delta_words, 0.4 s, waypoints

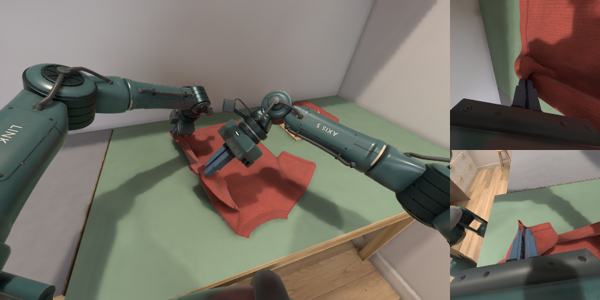R -38 308 308, -74 60 -31, -40 -3 91, 4. L -187 378 580, -52 76 38, 18 53 -83, 3. Base. Head 11 39. Camera 438, 0 63 78, 100 0 0

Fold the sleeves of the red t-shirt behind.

R right 21 down 13 away 9 tipnear 1 tipleft 2 open 2 L right 8 down 2 away 4 tipnear 1 tipleft 1 close 3 B500500500
